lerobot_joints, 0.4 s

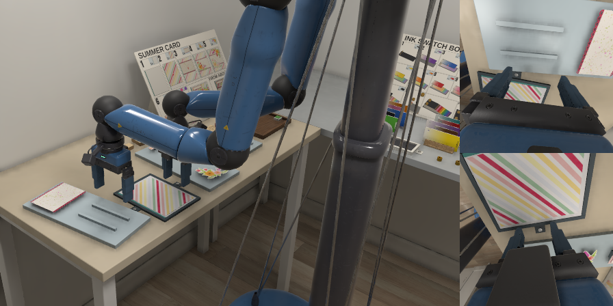R joints -42 3 92 0 -95 -35, 359 34 35, 0 0 -100, 97 -24 0, 56. L joints -2 3 96 0 -99 -99, 455 201 60, 0 0 -100, 98 -20 0, 94. Torso joints 766. Base. Camera -244 1160 810, 32 -82 -48, -92 -39 5
{"right_j1.pos": -41.6, "right_j2.pos": 3.0, "right_j3.pos": 91.6, "right_j4.pos": 0.3, "right_j5.pos": -94.7, "right_j6.pos": -34.6, "right_grip.pos": 60, "left_j1.pos": -2.2, "left_j2.pos": 3.1, "left_j3.pos": 95.8, "left_j4.pos": 0.0, "left_j5.pos": -99.0, "left_j6.pos": -99.3, "left_grip.pos": 100, "t1.pos": 765.9, "forward.pos": 0.0, "left.pos": 0.0, "turn_left.pos": 0.0}

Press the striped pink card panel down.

{"right_j1.pos": -48.4, "right_j2.pos": 8.8, "right_j3.pos": 84.0, "right_j4.pos": 0.3, "right_j5.pos": -92.9, "right_j6.pos": -27.8, "right_grip.pos": 60, "left_j1.pos": 1.9, "left_j2.pos": 18.0, "left_j3.pos": 76.3, "left_j4.pos": 0.0, "left_j5.pos": -94.2, "left_j6.pos": -100.1, "left_grip.pos": 100, "t1.pos": 766.0, "forward.pos": 0.2, "left.pos": 0.1, "turn_left.pos": 0.0}
